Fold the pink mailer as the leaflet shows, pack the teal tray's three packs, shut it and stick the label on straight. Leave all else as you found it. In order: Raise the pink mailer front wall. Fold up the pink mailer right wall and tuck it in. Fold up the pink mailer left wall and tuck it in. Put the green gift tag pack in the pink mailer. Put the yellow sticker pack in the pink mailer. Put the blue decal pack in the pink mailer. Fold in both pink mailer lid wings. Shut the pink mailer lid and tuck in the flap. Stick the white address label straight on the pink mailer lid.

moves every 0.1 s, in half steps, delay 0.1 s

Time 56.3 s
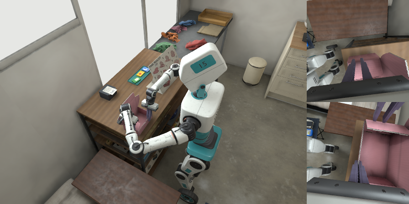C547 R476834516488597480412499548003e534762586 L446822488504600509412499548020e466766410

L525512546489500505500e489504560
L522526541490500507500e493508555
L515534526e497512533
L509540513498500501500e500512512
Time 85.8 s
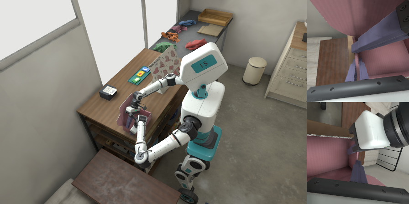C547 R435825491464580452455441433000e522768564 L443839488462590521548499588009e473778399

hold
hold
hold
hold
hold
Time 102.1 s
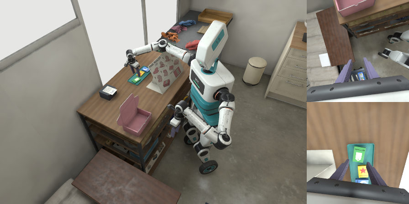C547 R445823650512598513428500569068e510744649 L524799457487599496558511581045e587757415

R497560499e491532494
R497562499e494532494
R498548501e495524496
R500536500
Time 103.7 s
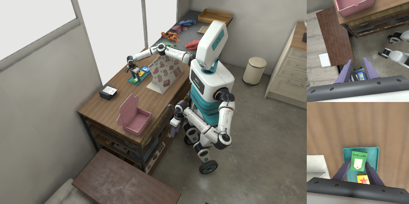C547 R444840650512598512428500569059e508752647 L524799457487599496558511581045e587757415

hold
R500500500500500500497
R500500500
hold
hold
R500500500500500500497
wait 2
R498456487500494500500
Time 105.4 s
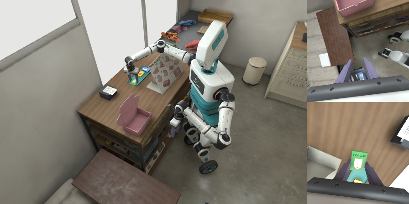C547 R444816613503598517402500518055e505739640 L524799457487599496558511581045e587757415

R566490411500452500500
R574492416500452500500
R578494415499452498500
R578494415499454498500
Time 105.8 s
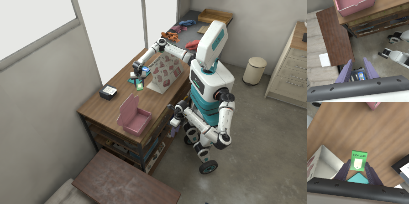C547 R460814594496598518402499481055e507736642 L524799457487599496558511581045e587757415

R577494414499454498500e494482480
R576494412498452497500e489480469
R570494409498454497500
R541500402499456498500
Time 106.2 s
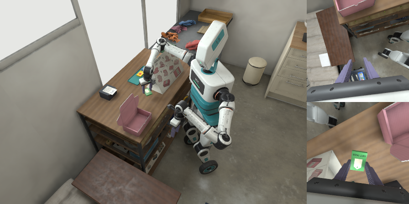C547 R476813574490598515415500447055e504732635 L524799457487599496558511581045e587757415

R507506393499460498500
R474508390499468498500
R451510396500474500500
R442512400500478500500
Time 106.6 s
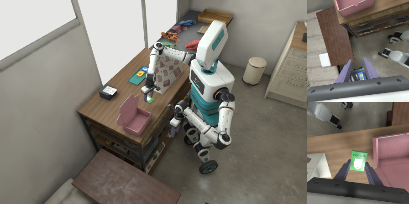C547 R474814554488598513430500428055e499733620 L524799457487599496558511581045e587757415

R440514401498478501500e490516401
R437514400498478501500
R438516402498478501500
R439536413498482501500
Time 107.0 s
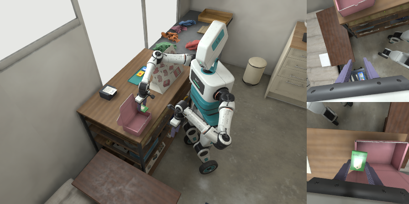C547 R459818529487599510445501416055e497739590 L524799457487599496558511581045e587757415

R440558430498486504500
R453574457498492504500
R466578481
R479566497499500503500
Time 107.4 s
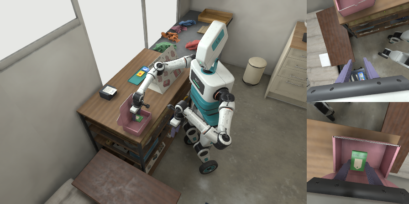C547 R450830518486599509451501413055e499749576 L524799457487599496558511581045e587757415

R488548500499500503511
R494526502
hold
R498500501
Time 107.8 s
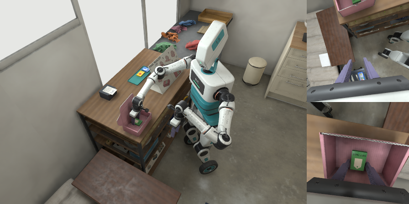C547 R448839518485598508451500413066e501757572 L524799457487599496558511581045e587757415

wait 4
R498498501
hold
hold
hold
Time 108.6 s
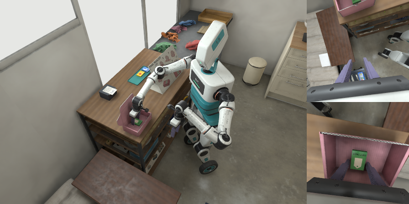C547 R448839518484598508451500413066e501756573 L524799457487599496558511581045e587757415

R502450499
R507400503500502500500
R523394528500506500500
R539418556501512497500
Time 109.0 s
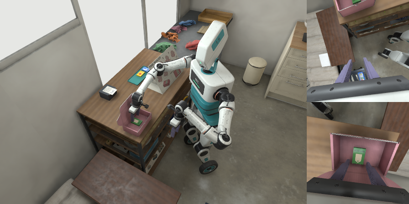C547 R450823520484598508450499414066e499746579 L524799457487599496558511581045e587757415

R546448582501518497500
R555472598502522499503e490454609
R559482605502524499500e500460613
R560484606501524497504
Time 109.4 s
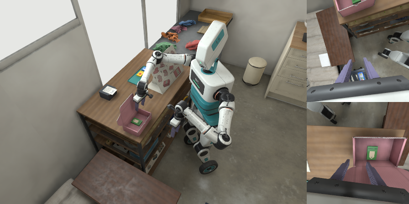C547 R460815537485598511439499421066e496737597 L524799457487599496558511581045e587757415

R560486606501522497500
R558486608501524497500
R541488610501530497500
R515490614502536496500
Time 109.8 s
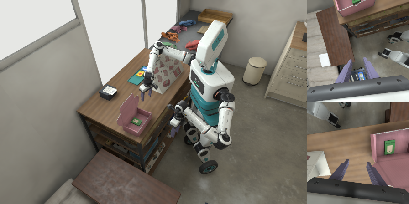C547 R472811561487598512426498433070e500732621 L524799457487599496558511581045e587757415

R478494610502544496500e528504572
R447500602502550499500e521506551
R432502597502550499500e515512538
R429502596502550499500e509514525
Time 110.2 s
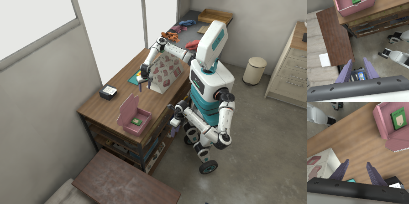C547 R466809584493599516408499462070e506733638 L524799457487599496558511581045e587757415

R428502595502550499500e507508514
R428500595501548502500
R428500595501548502500
R432502597503548501500
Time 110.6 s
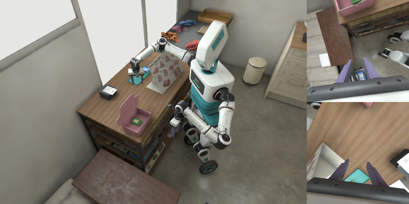C547 R448810608501599517400501504070e507736642 L524799457487599496558511581045e587757415

R447506602501544502500
R469510609501538502500
R489514615501532502500
R503518618501526502497
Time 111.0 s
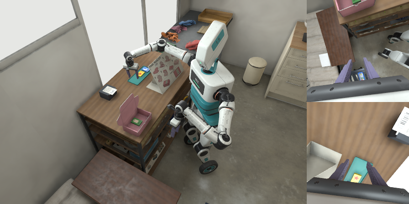C547 R441812632506599516406501534070e508740645 L524799457487599496558511581045e587757415

R510520618501524502497
R513520616503522501497
R523526612503516501500
R533534605500512500497e533510540
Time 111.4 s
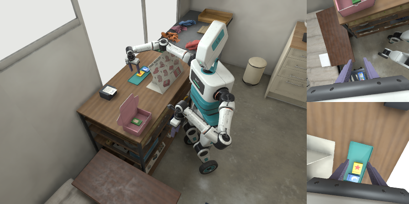C547 R444817657509598515413500548070e513744653 L524799457487599496558511581045e587757415

R542538594500506500497e538512544
R544534579
R531526551
R514512525
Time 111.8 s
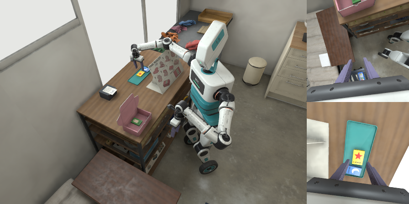C547 R453823674509599515414500551067e520746660 L524799457487599496558511581045e587757415

R504504507
hold
hold
R500528500
R500554500
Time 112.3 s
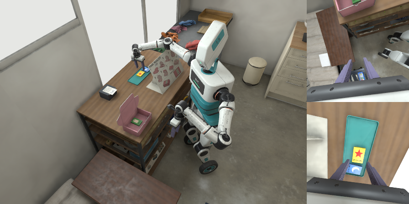C547 R454824675509599515414500551067e522747662 L524799457487599496558511581045e587757415

R500556500
R500544500
R500534500
R499528498
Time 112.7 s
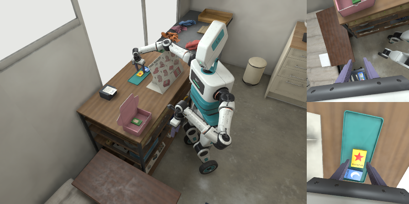C547 R454836675509598515414500551067e520750661 L524799457487599496558511581045e587757415

R497516499
hold
R500500500
R500500500500500500497
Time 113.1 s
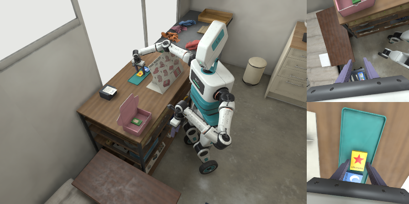C547 R453839675509598515414500551067e519752660 L524799457487599496558511581045e587757415

hold
hold
hold
hold
R500500500500500500497
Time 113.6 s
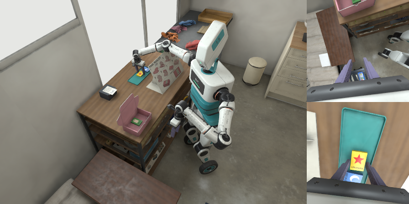C547 R453839675509598515414500551064e519752660 L524799457487599496558511581045e587757415

hold
R500500500500500500497
hold
R500500500500500500497
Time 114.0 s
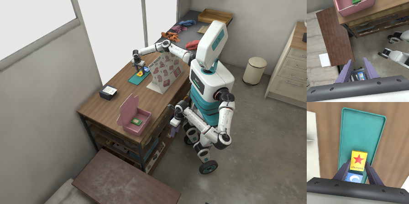C547 R453839675509598515414500551058e519752660 L524799457487599496558511581045e587757415

hold
R500500500500500500497
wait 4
R493452486500498500500
R485408467500496500500
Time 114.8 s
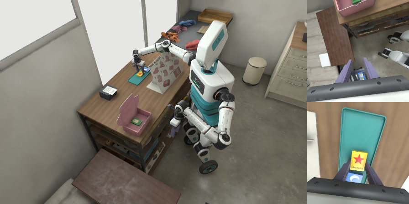C547 R454839675509598515414501551055e519752660 L524799457487599496558511581045e587757415

R473412437500492500500
R463438410500488500500
R460460392500486500500e463472458
R469472387500486500500
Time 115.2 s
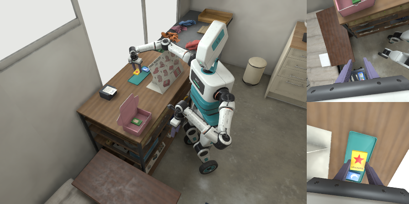C547 R446821659507599515410500544055e517746657 L524799457487599496558511581045e587757415

R478480383500484500500
R483488379500482500500
R485490378500482500500
R493490380500478500500
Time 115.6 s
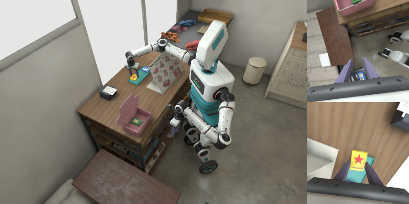C547 R441817630505598517405500531055e508741645 L524799457487599496558511581045e587757415

R515490385499470498500
R540490390499462498500e498480487
R561490400498456501500e507478503
R577492409498452501500e509484511
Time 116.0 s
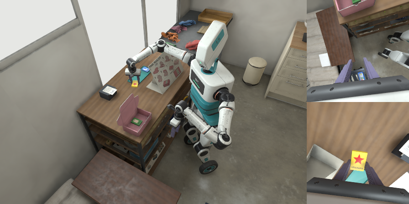C547 R449815605500598518400500503055e506738641 L524799457487599496558511581045e587757415

R582492413499452498500e506488506
R582492410499450498500e500486493
R582494410499450498500e495482482
R580494410499450498500
